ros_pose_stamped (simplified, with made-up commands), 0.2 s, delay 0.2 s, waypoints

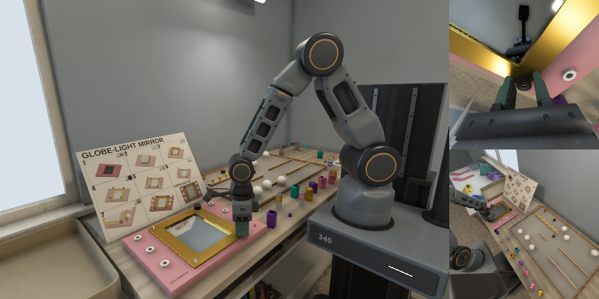R 308 -243 46, 0 0 -100, -71 -71 0, 33. Base. Camera 766 179 450, -66 -70 -25, -72 69 -3
pose: {position: {x: 0.3081, y: -0.2425, z: 0.0459}, orientation: {x: 0.924, y: -0.383, z: -0.002, w: 0.001}}
gripper: {position: 0.0335}
base: {forward: 0.0000, left: 0.0000, turn_left: 0.000}

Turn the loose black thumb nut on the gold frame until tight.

pose: {position: {x: 0.3083, y: -0.2428, z: 0.0462}, orientation: {x: 0.999, y: 0.043, z: -0.001, w: 0.002}}
base: {forward: 0.0000, left: 0.0000, turn_left: 0.001}
